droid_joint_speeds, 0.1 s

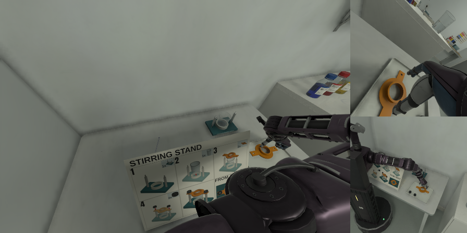R joints 50 113 -97 106 -127 63 -48, 142 -608 70, 0 0 -100, -43 -90 0, 76, tips 13 -5 104, 19 81 107, 5 84 105, -8 34 55, -18 33 50. Torso joints 618. Base. Head -30 46. Camera 118 -43 591, 60 -35 -72, -50 -87 0

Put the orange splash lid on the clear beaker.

[-0.06, -0.21, -0.22, -0.14, -0.15, -0.18, 0.27, 0.17, 0.000, 0.000, 0.000, 0.000, 0.000, 0.000, 0.000, -0.017, 0.000, 0.000, 0.000, 0.000, 0.000, 0.000, 0.000, 0.000, 0.000, 0.000, 0.00, 0.00, 0.00]
